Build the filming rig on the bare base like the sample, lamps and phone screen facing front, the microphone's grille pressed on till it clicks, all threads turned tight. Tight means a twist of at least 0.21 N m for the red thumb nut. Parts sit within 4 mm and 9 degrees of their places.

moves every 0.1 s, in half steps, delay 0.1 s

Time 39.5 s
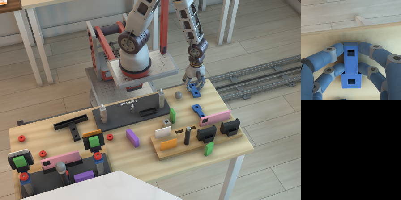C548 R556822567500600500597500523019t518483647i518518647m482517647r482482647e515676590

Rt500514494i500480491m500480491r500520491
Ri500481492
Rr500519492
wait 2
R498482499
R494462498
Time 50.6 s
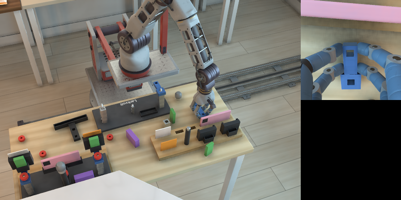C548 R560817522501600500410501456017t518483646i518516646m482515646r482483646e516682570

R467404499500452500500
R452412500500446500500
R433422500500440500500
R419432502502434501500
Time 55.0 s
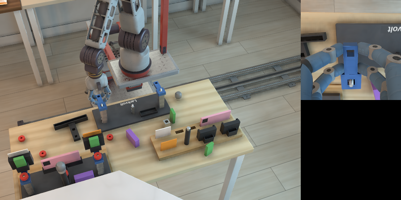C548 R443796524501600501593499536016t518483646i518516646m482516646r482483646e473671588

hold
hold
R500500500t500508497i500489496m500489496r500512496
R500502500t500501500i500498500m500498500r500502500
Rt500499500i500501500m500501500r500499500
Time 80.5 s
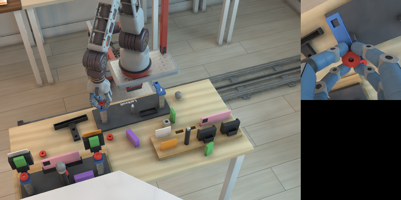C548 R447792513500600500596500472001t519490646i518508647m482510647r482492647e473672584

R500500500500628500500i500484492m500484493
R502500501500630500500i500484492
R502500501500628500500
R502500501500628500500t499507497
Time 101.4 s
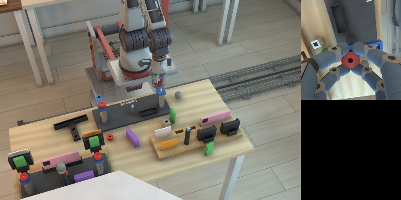C548 R511784536499600500483500599002t519491646i518509646m482507646r482491646e481669609

R503520500500498497500
hold
Rt499506497i501493497m501493497r501507497
hold
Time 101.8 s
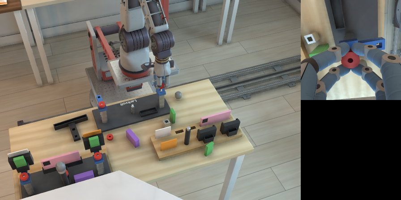C548 R513788537500600500479500598002t519491646i518509646m482507646r482491646e482669607

hold
hold
R500504497
R500506497501500498500
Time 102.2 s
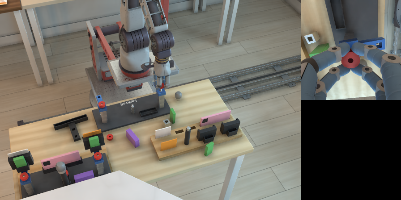C548 R513788536500600500479500598002t519491646i518509646m482507646r482492646e482669607

R500510497
R500510500
R500512500
R500510500i501493498m501493498r501507498
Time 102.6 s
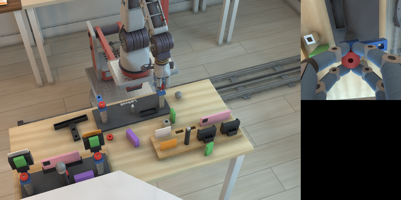C548 R513790536501600500479500598002t519491646i518509646m482507646r482492646e483669605

R500510500i501493498m501493498r501507498
R500510500i501493498m501493497r501507498
R500510500i501492497m501492496r501506497
R500510500i501493497m501492496r501507497
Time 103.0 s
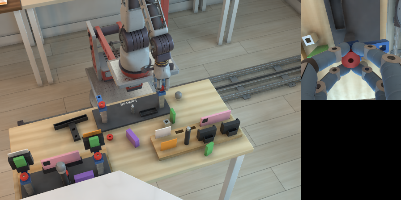C548 R513792536501600500479500598001t519492646i518509646m482507647r482492647e483669603

Ri501493497m501493497r501507497
Ri501494497m501493497r501507497
R500500500i501494498m501493498r501507498
Ri501494498m501493498r501507498
Ri501494498m501493497r501507497
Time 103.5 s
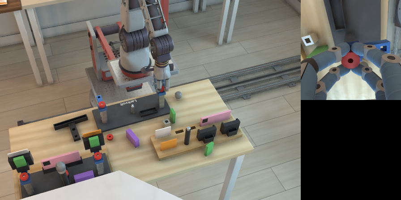C548 R513792536501600500479500598001t519492646i518509646m482507647r482492646e483669603

Ri501493497m501493497r501507497
Ri501493497m501493497r501507497
Ri501493497m501493497r501507497
R500502500502514501500t499507497i501491496m501491496r501509496
R500502500502556501500i501490496m501490495r501510495
R500502500500596503500i501491496m501489495r501510496
R499500502499618502500i501491496m501490495r501509496
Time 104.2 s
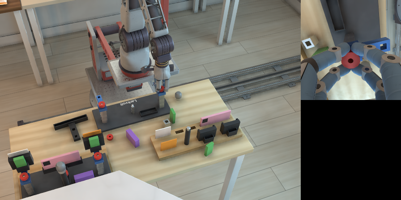C548 R513792536501600501503499600001t519492646i518508646m482507646r482492646e484669603

R499500502500622500500i501491496m501490495r501509496
R499502502500622500500i501491496m501490496r501509496
R499502502502622501500i502491497m502490496r502509496
R499500502500622500500i502491497m502490496r502509496
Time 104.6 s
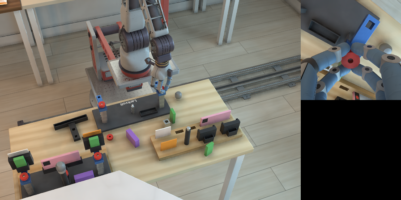C548 R513792536500600500576500565001t519492646i518508646m482507646r482492646e484669603

R499500502500622500500i502491496m502489495r502509496
R499500502500622500500i502491496m502489495r502509496
R500502503502622501500i502491496m502489495r502509496
R500500503500622500500i502491496m502489495r502509496
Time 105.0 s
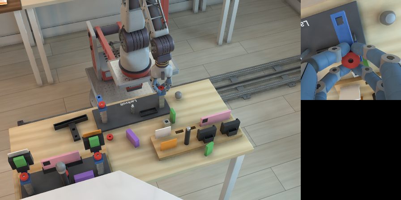C548 R513792536500600500599500486000t519492646i518508646m482508646r482492646e484669603

R500500503500622500500i502491496m502489495r502509496
R499500502500622500500i502491496m502489495r502509496
R500500503500622500500i502491496m502489495r502509496
R500500503500622500500i502491496m502489495r502509496
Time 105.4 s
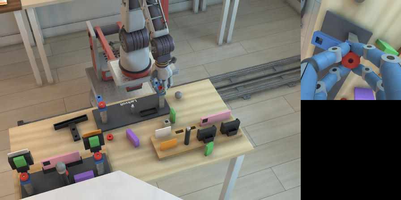C548 R513792536500600500564500423000t519492646i518508646m482507646r482492646e484669603

R500500503500622500500i502491496m502489495r502509496
R500500503500622500500t499507497i502491496m502489495r502509496
R500500503500620500500i502490496m502489496r502509497
R502500501500620500500i502490496m502489496r502508497
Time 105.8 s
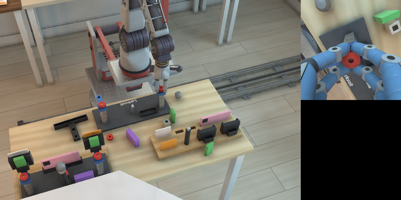C548 R513792536500600500475500403001t519492646i518509646m482508646r482493646e484669603

R502500501500622500500i502490496m502489495r502508497
R500500500500622500500i502490496m502488495r502508497
R500500500500622500500i502490496m502488495r502508497
R500500500500622500500i502490495m502489495r502508496
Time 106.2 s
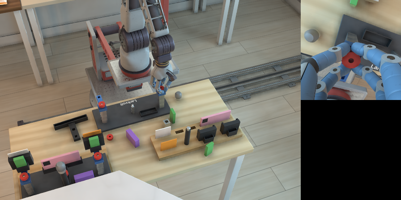C548 R513792536500600501411500454001t519492646i518509646m482508647r482493646e484669603

R502500501500622500500i502490496m502489495r502509496
R502500501500622500500i502490496m502489495r502509496
R500500503500622500500i502490496m502489495r502508496
R499500502499622502500i502490496m502489495r502508496
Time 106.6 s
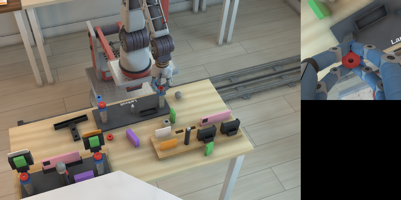C548 R513792536500600501406500535001t519492646i518508646m482508646r482493646e484669603

R499500502499608502500i502490496m502489495r502508496
R502500501500566500500i502491496m502489495r502509496
Ri502491496m502490495r502509496
Ri502491496m502490496r502509496
